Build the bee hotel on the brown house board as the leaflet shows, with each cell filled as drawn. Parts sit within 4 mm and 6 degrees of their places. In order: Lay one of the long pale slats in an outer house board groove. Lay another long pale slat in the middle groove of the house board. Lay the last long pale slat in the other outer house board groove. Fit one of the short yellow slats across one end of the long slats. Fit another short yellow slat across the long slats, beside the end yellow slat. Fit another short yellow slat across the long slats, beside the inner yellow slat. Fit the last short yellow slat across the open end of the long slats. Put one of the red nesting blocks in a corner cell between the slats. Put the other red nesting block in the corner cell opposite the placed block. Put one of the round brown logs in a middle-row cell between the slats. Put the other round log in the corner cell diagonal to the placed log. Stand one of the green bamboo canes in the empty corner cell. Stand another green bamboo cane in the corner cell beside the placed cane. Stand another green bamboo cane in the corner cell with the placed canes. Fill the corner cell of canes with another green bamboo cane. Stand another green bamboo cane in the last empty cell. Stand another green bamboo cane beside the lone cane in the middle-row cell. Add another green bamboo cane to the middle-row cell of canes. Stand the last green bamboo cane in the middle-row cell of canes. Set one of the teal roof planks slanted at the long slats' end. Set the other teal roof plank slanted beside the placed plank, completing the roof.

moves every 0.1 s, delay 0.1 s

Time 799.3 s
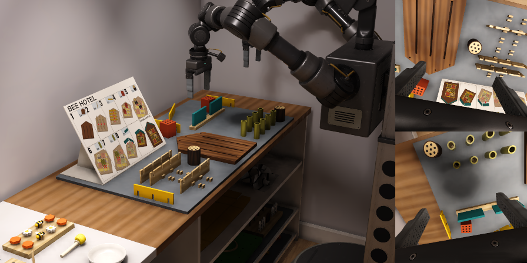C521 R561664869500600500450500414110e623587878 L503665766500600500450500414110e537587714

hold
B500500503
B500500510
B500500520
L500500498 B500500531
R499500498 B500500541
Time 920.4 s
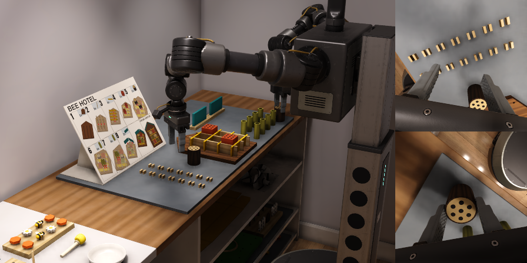C521 R594718871500600500535500406047e633621907 L483702727500600500454500589068e494606673

R499457500e508471499
R498449497e507466498
R490449488e491460493
R481457478500501500500e473458487
R471475467e452466482
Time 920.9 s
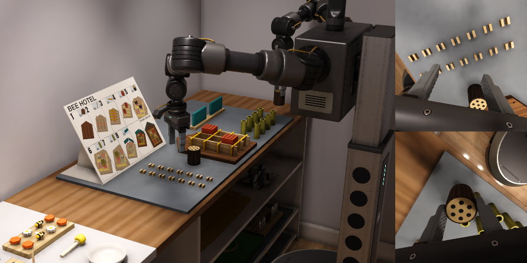C521 R591696868500600500535500406047e635608906 L483702727500600500454500589068e494606673

R464491459e439480479
R461501455500501499500e432490476
R461503455e434494471
R461503454499501500500e439497468
R462503454499501501500e445498466
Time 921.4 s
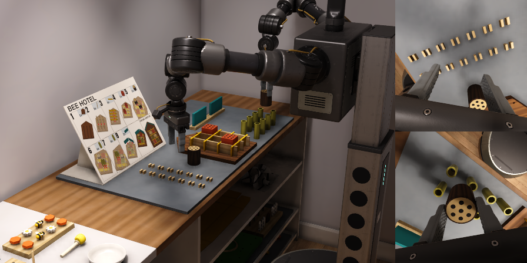C521 R573693848501600501533500406047e606597895 L483702727500600500454500589068e494606673

R462503455
R462503456500501501500
R461503455500501500500
R461503455500502500500
R461503455e463503456
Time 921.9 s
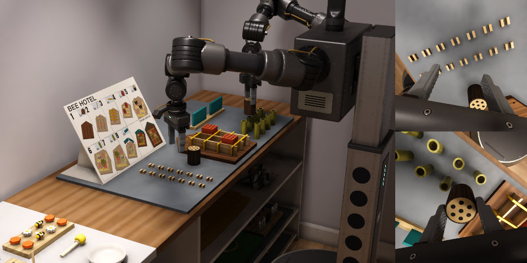C521 R554694825501600500531500405047e580598876 L483702727500600500454500589068e494606673

R462503456e467502455
R462503455500501501500e470504454
R462502456e473506453
R463503456e476507453
R465506460500501500500e479509454
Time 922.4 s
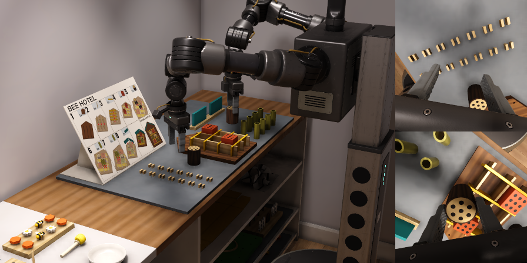C521 R535696803501600501530500404047e563600853 L483702727500600500454500589068e494606673

R477515473e485514468
R488522487e491518485
R497518497e496513497
hold
hold
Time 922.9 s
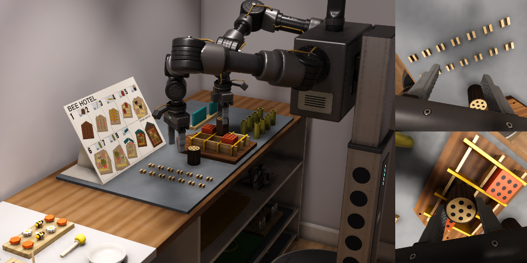C521 R526703794501600500529500404047e556607839 L483702727500600500454500589068e494606673

hold
R500500500500500500500
R500501501
R501502502
R502504502
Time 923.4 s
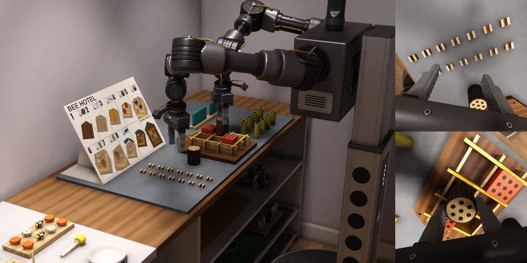C521 R526703794501600500529500404047e556607840 L483702727500600500454500589068e494606673

R502507501
R501512500
R500517500
R499519500
R500518500
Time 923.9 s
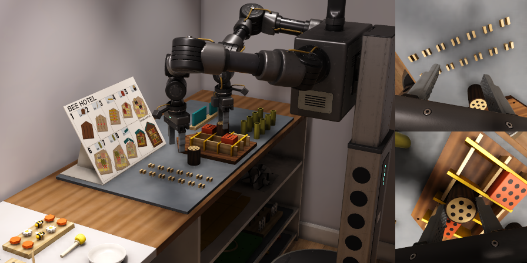C521 R527709794501600500529500404047e556611840 L483702727500600500454500589068e494606673

R500514500
R501509500
R500504500
hold
hold
R500501501500500500510
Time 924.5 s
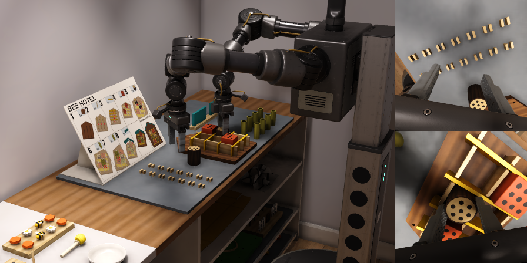C521 R527714794500600500529500404047e555615839 L483702727500600500454500589068e494606673

R500500501500500500505
hold
hold
hold
hold
R501489500 L506502510
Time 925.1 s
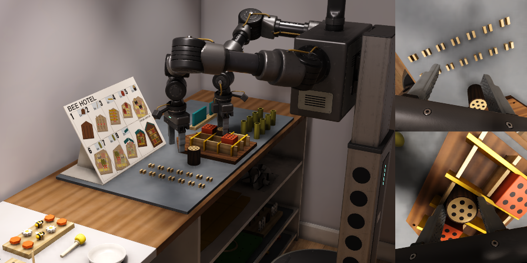C521 R527714794501600501529500404052e555615839 L483702727500600500454500589068e494606673

R502478502e504480505 L511504521
R511472511500501500500 L518505533
R523475522500502500500 L522506540
R533484531 L524507544
R537493536499503500500 L524508545
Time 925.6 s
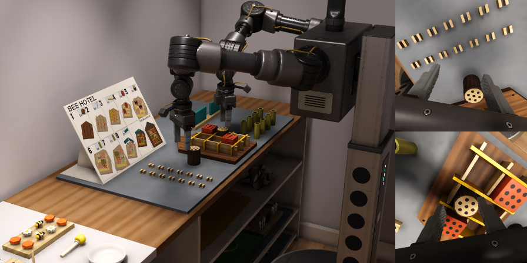C521 R531705798500600501527501404052e558608845 L489704738500600500454500589068e492607684

R540499539500503500500e523495545 L520507538
R540499539500503500500e525494542 L516505529
R540499537500503499500 L509502515
R539498536500503499500 L504501505
R539499537500503500500
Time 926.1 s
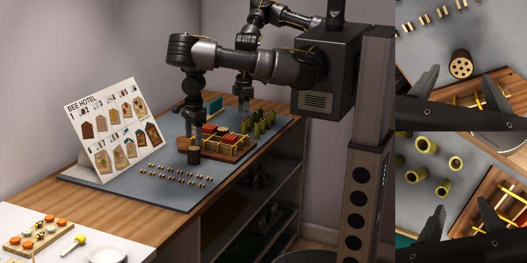C521 R550703817500600500523500403052e570605866 L498707754500600500454500589068e490610701

R539499538500503500500
R540499538500503499500e537497536
R539499536500503499500
R533499530501503500500
R525499524
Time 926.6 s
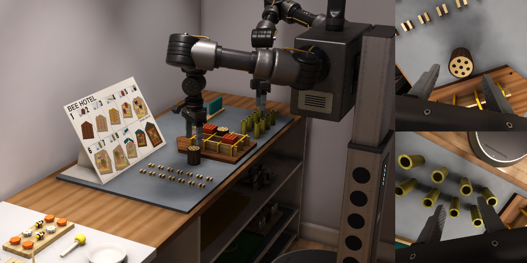C521 R570703835500600500518500402052e587604885 L498707754500600500454500589068e490610701

R514499513
R505500505
R500500500500500499500
hold
hold
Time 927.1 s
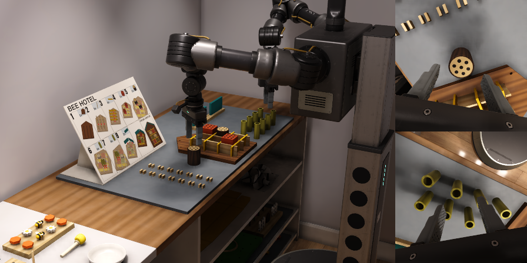C521 R577702841500600500516500401052e595604891 L498707754500600500454500589068e490610701

L500510501
L500520501e499511507
L500527500
L500525500
L500516499
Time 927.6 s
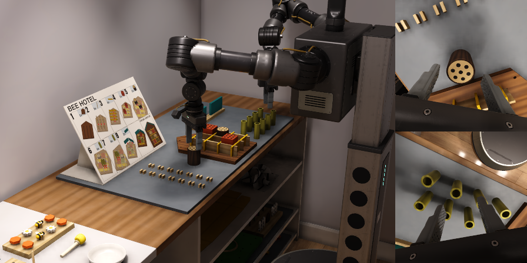C521 R576702841500600500516500401052e595604891 L498714755500600500454500589068e490613703

L500506499500500500500
hold
hold
L500500500500500500471
L500500500
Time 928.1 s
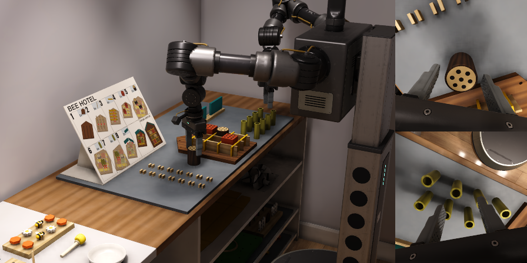C521 R576702841500600500516500401052e595604891 L498718754500600500454500589068e489616703

hold
hold
hold
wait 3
L500489500
L501477502
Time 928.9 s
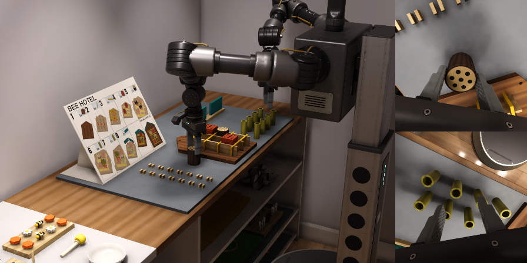C521 R576702841500600500516500401052e595604891 L498718754500600500454500589047e489617703

L502465509
R501500500 L505461518500499500500
L508467532500498500500
L511477543500497500500e507484539
L513486549499497500500e509489547
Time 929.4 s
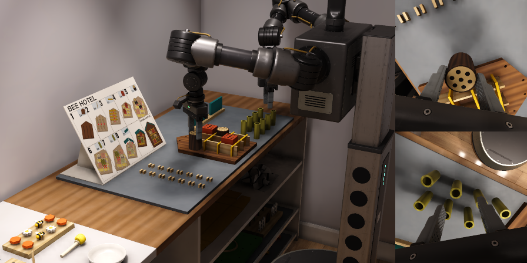C521 R577702841500600500516500401052e595604891 L500703761500600501453499588047e491607707

L513489550500497500500e511493548
L513492549500497500500e512498546
L511496545e512500540
L508508529500499500500
L503517513501499500500
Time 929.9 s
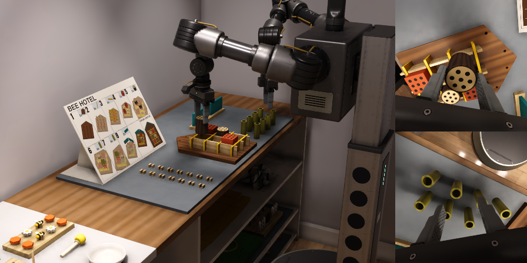C521 R577702841500600500516500401052e595605891 L506698785500600500448500586047e496604730

L500515502
hold
L500500499
hold
hold
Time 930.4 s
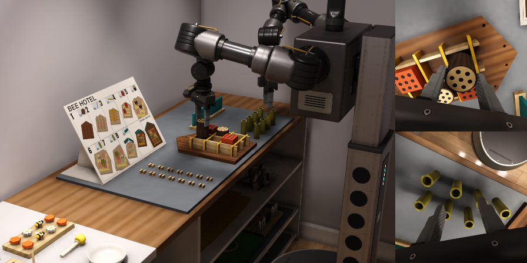C521 R576702841500600500516500401052e595604891 L507703788500600501448500585047e497608733

hold
L500503500
L500506500
L500512500
L500516500
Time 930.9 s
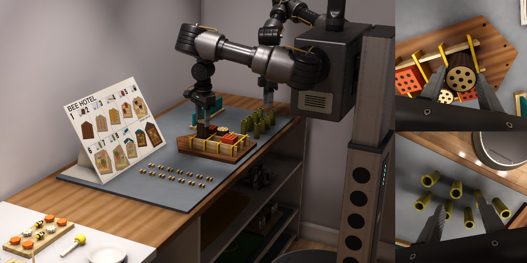C521 R576702841500600500516500401052e595605891 L507704788500600500448500585047e497609734

L500521500
L500522500
L500518500
L500510500
hold
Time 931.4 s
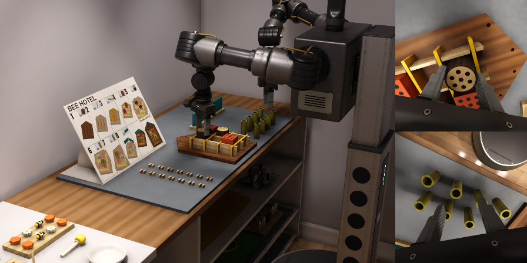C521 R576702841500600500516500401052e595605891 L507714788500600500448500585047e496616735

hold
L500501499500500500520
hold
L500500499
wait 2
L500500500
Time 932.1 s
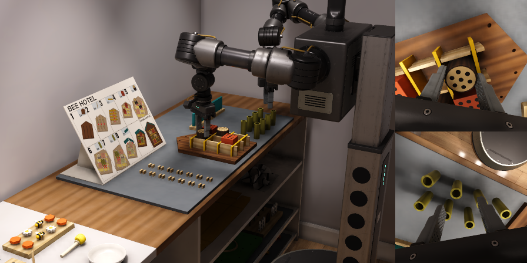C521 R577702841500600500516500401052e595605891 L507714788500600500448500585047e496616735

hold
hold
hold
hold
R491501494500500500490 L500488500
R480503487 L499476497
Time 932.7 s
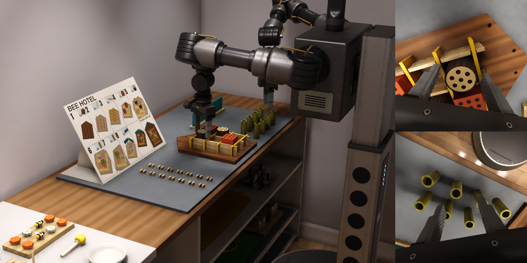C521 R576702841500600500516500401052e595605891 L507714788500600500448500585067e496616735

R469505480 L493468486e497473482
R463506475 L486468473
R459506473e466503471 L480473462
R459506473e468503470 L476479455
R465505477 L475484453
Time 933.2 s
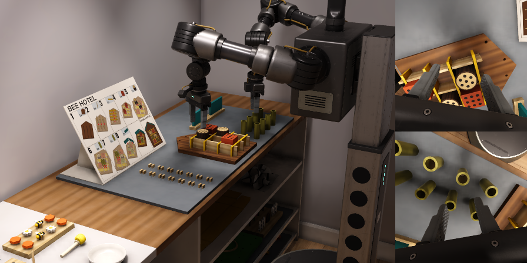C521 R560705830501600500516500401042e581606881 L501700777500600501448499585067e494605724

R473504482 L475484452
R485502490 L475484453
L475484452
L475484452e504488453
L475484453
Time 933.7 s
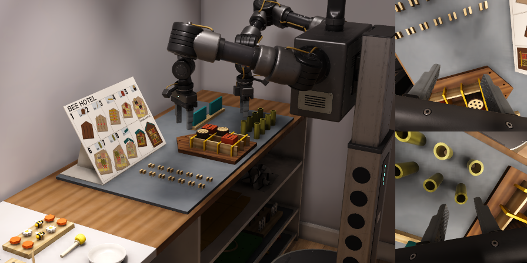C521 R550707824501600500516500401042e573608872 L488692753500600501448499585067e492600699

L475483453
L476484454
L479487460
L483490469
L491494483
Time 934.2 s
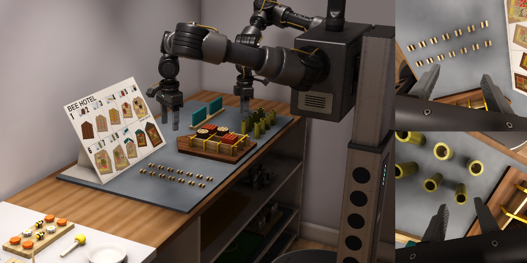C521 R550706824500600500516500401042e573608872 L476685732500600501448499585067e495597678

hold
hold
hold
hold
R500510500
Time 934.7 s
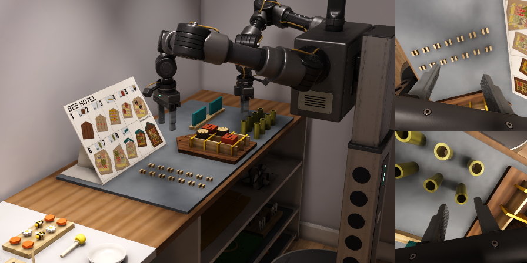C521 R550706824500600500516500401042e573608872 L475684729500600500448500585067e496596675

R500521500 L500500500
R500527500
R500524500
R500515500
R500506500
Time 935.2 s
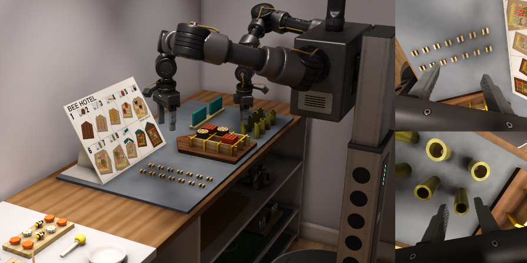C521 R550717824500600500516500401042e572616872 L475684729500600500448500585067e496596675

hold
R501500500
hold
hold
R500500500500500500476
hold
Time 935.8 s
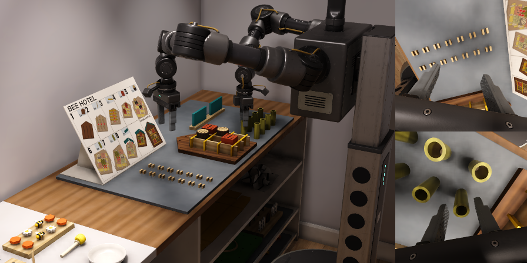C521 R550717824500600500516500401042e572617872 L475684729500600500448500585067e496596675

hold
hold
hold
R500500500500500500493
R500500500500500500504
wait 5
R500489500
R500479498e502480500
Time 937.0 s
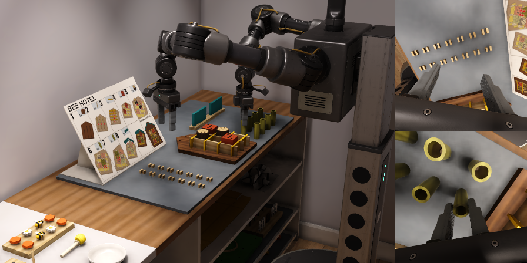C521 R550717824500600500516500401023e571617872 L475684729500600500448500585067e496596675

R497470489e498472492
R492468478
R487472466
R484479458
R483484453
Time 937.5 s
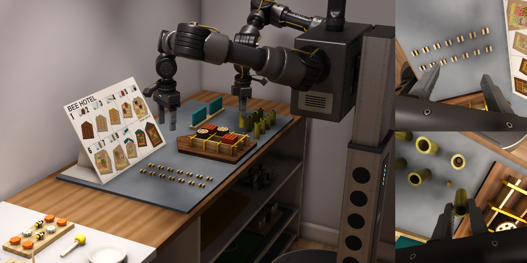C521 R547703815500600500516500401023e569606866 L475684729500600500448500585067e496596675

R483485453
R484487454
R486493460e485496461
R490505474e489503473
R495516488e493511488
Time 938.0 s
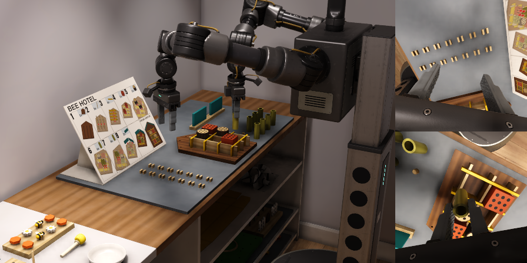C521 R539698793501600501516501401023e559603846 L475684729500600500448500585067e496596675

R499515498
R501507501
hold
hold
hold
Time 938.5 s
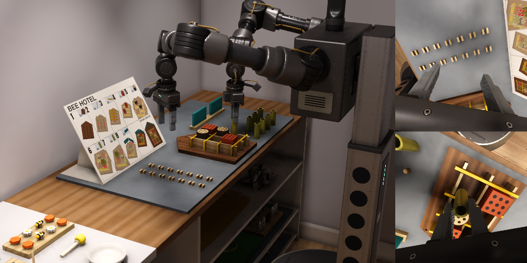C521 R538702792500600500516500401023e557606843 L475684729500600500448500585067e496596675

R500501499
R501502497
R502504497
R502507498
R501513500
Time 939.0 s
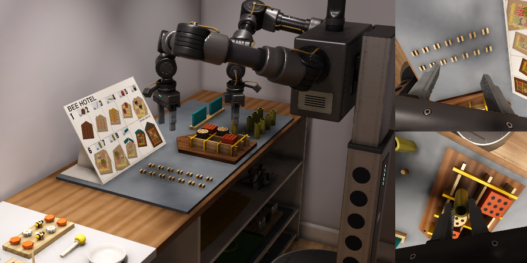C521 R538703791500600500516500401023e557607842 L475684729500600500448500585067e496596675

R499518502
R499521503
R499519502
R500513501
R501508501
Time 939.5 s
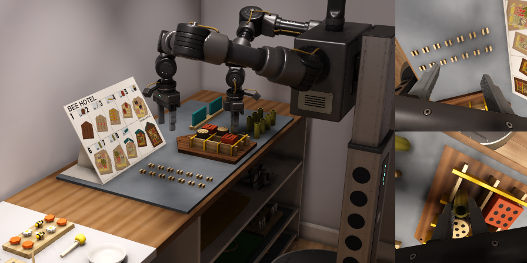C521 R538712791501600500516500401023e556613842 L475684729500600500448500585067e496596675

R500503500
hold
hold
R500500500500500500519
hold
hold
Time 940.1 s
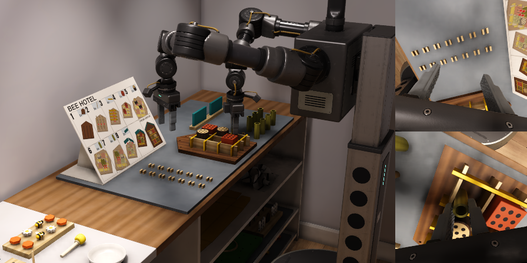C521 R538713791501600501516500401024e556615842 L475684729500600500448500585067e496596675

hold
hold
hold
R500487501
R502475502e504479504
R511467511e510470516
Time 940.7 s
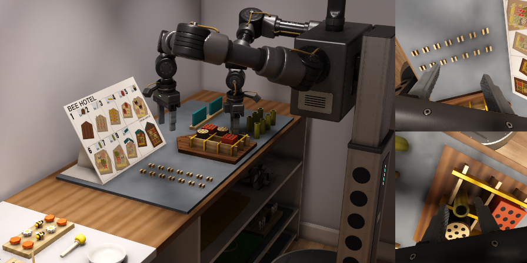C521 R538712791501600500516500401042e556614842 L475684729500600500448500585067e496596675

R523471521
R533485532
R538501538
R540510541
R540511540e521506539
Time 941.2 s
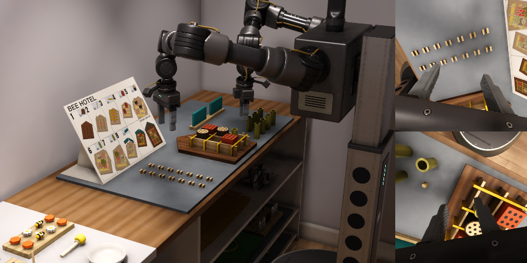C521 R550702803500600500516500401042e563605855 L475684729500600500448500585067e496596675

R535510534500500500500e520505534
R527508525
R515505514
hold
hold
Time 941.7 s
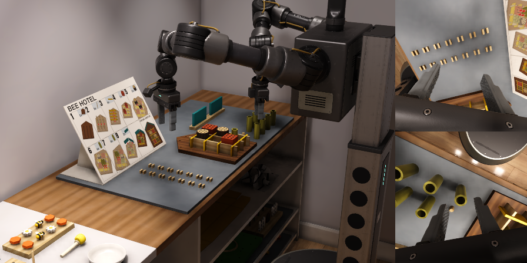C521 R565706817500600500516500401042e572608870 L475684729500600500448500585067e496596675

hold
R500499500
R500505500
R500515500
R500524500
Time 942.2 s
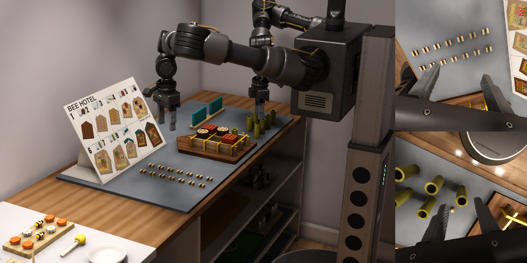C521 R565707818500600500516500401042e571609870 L475684729500600500448500585067e496596675

R500526500
R501520500
R501510500
hold
R500500500
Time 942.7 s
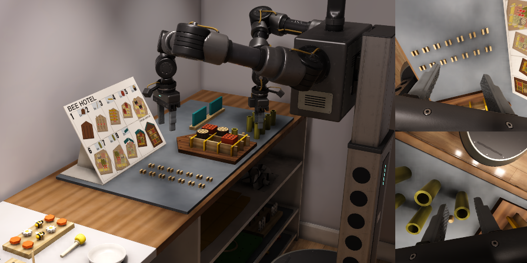C521 R565717818500600500516500401042e570618870 L475684729500600500448500585067e496596675

hold
R500500500500500500476
hold
hold
hold
hold
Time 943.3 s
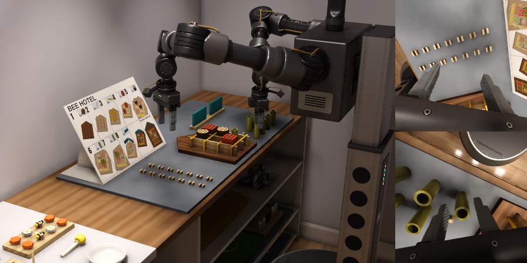C521 R565717818500600500516500401034e570618870 L475684729500600500448500585067e496596675

hold
hold
hold
R500489500500500500493
R499478498500500500504
R492470487
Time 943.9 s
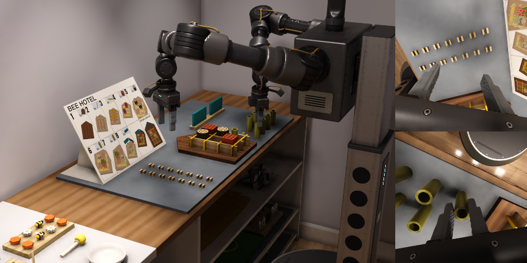C521 R565714818500600500516500401023e570617870 L475684729500600500448500585067e496596675

R485470475e488471475
R478470466e484471466
R476472463e485475465
R475473462e487478466
R476474462
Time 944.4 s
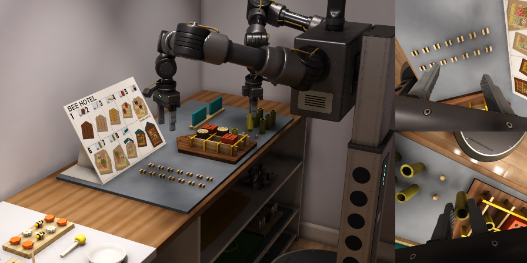C521 R556700804500600501516501401023e565604859 L475684729500600500448500585067e496596675

R476476463
R478480465
R485497477
R494513490
R499515499
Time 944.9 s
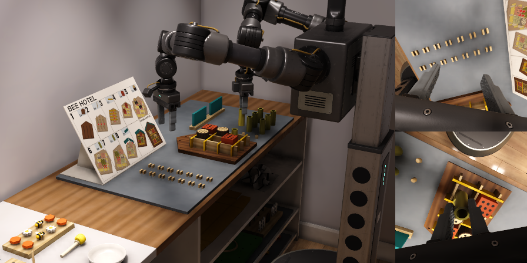C521 R546694788500600501516501401023e559599842 L475684729500600500448500585067e496596675

R500507501
hold
hold
hold
R500509500
